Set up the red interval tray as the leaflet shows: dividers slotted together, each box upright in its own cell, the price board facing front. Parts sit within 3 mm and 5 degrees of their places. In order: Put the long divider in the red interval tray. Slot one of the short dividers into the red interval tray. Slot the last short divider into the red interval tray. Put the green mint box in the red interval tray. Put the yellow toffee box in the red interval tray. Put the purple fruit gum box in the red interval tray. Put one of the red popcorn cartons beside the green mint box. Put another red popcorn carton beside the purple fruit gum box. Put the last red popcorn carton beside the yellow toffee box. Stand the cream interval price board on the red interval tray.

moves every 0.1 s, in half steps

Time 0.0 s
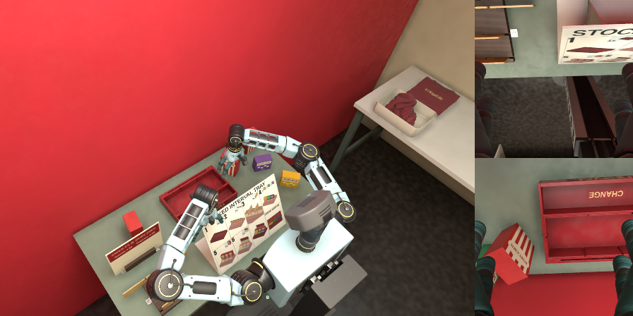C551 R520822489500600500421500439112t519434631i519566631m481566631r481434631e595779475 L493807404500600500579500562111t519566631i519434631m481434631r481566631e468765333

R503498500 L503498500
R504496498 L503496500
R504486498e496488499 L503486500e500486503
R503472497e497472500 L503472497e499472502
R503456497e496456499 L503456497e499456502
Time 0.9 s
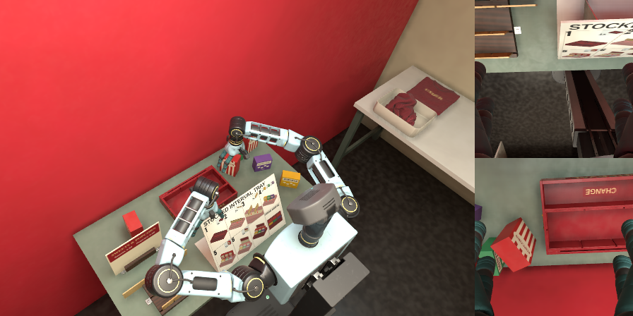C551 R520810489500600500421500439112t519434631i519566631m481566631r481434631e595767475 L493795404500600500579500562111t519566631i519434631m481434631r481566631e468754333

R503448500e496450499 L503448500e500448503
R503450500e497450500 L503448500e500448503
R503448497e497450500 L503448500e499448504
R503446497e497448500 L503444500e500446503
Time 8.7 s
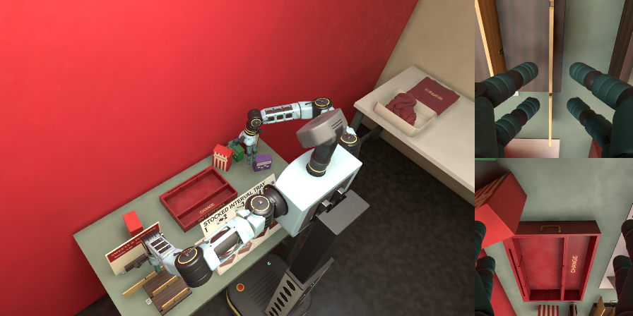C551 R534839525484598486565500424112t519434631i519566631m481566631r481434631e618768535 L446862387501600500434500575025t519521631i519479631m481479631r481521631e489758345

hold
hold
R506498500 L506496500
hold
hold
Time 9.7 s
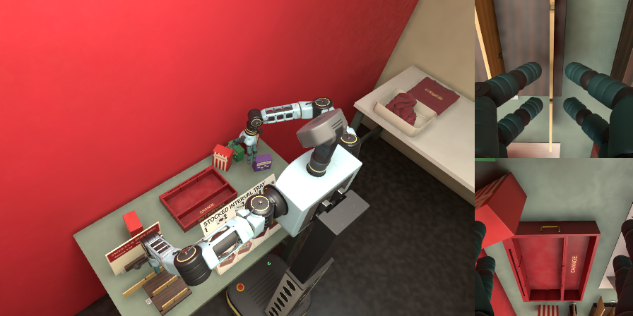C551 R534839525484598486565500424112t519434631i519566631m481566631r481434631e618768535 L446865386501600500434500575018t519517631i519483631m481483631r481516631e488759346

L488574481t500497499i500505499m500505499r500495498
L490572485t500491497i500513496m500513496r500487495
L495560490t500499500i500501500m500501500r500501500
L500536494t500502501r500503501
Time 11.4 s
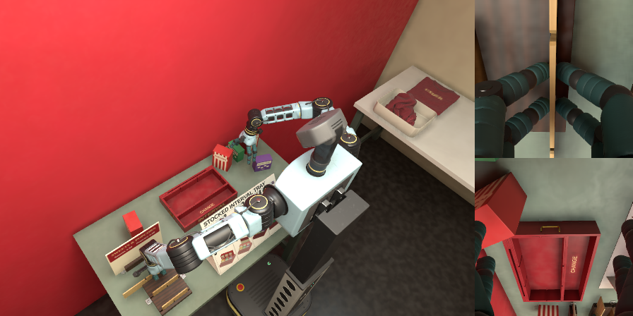C551 R534839525484598486565500424112t519434631i519566631m481566631r481434631e618768535 L444878384500600499435500576001t519508632i519490631m481490631r481508631e481762356

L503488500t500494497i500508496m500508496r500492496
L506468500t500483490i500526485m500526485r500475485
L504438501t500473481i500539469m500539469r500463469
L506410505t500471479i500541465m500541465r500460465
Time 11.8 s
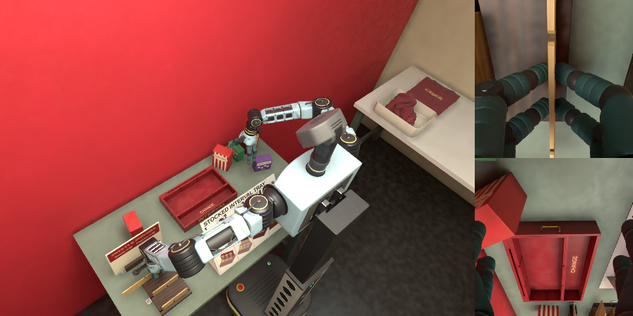C551 R534839525484598486565500424112t519434631i519566631m481566631r481434631e618768535 L444872384500600499435500576000t519505630i519492630m481492630r481506630e483760352

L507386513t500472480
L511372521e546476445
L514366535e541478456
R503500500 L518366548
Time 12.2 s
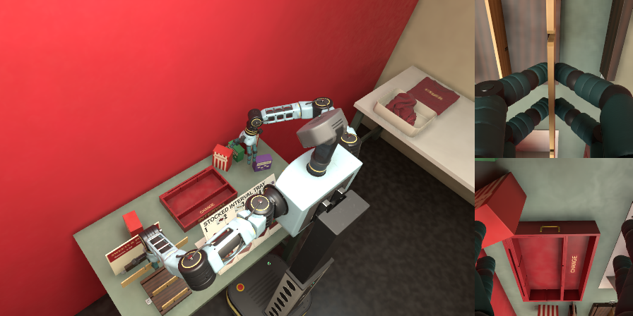C551 R534839525484598486565500424112t519434631i519566631m481566631r481434631e618768535 L445851388499600500435500576000t519505630i519492630m481492630r481506630e491756342

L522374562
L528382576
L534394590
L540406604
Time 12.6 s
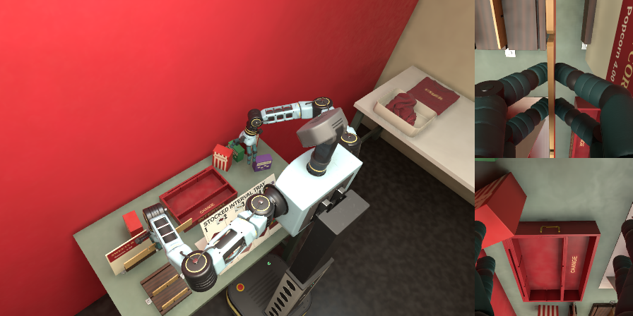C551 R534839525484598486565500424112t519434631i519566631m481566631r481434631e618768535 L449832401499600499435500576000t519505630i519492630m481492630r481506630e493755341

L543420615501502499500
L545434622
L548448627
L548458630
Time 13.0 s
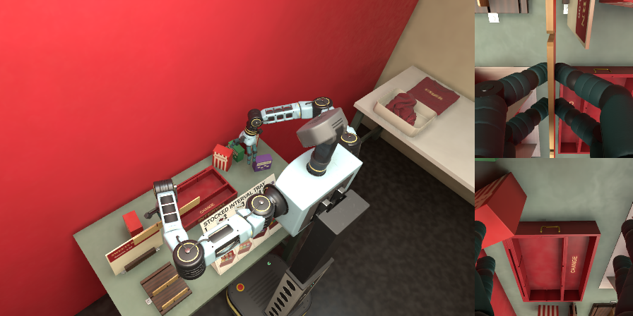C551 R534839525484598486565500424112t519434631i519566631m481566631r481434631e618768535 L455822418499600500435500576000t519505630i519492630m481492630r481506630e485755349

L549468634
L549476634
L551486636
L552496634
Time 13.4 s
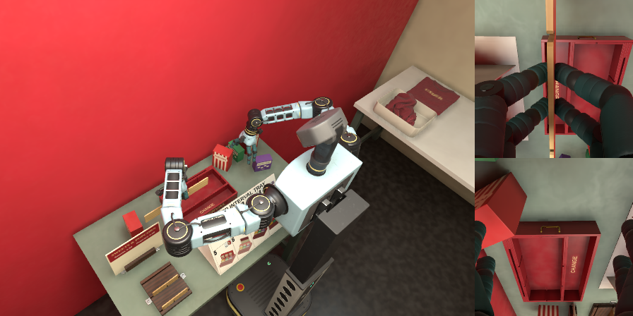C551 R534839525484598486565500424112t519434631i519566631m481566631r481434631e618767535 L464818444500600499435500576000t519505630i519492630m481492630r481506630e475755366

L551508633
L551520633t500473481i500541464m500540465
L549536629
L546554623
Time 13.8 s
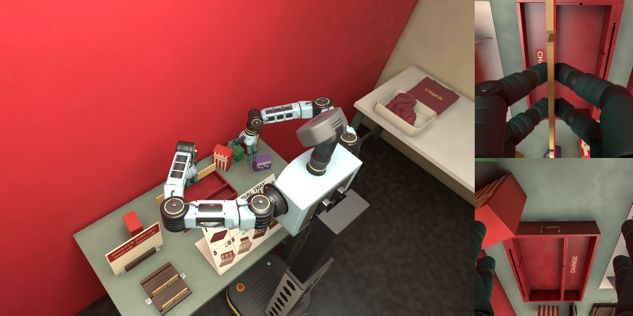C551 R534839525484598486565500424112t519434631i519566631m481566631r481434631e618767535 L471822466500600499435501576000t519505630i519492630m481493630r481506630e470757388

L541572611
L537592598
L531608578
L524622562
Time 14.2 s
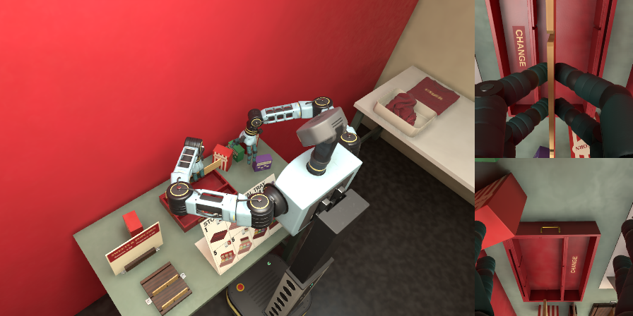C551 R535839525484598486565500424112t519434631i519566631m481566631r481434631e618767535 L477837483501600499435501576000t519505630i519492630m481493630r481506630e473764407

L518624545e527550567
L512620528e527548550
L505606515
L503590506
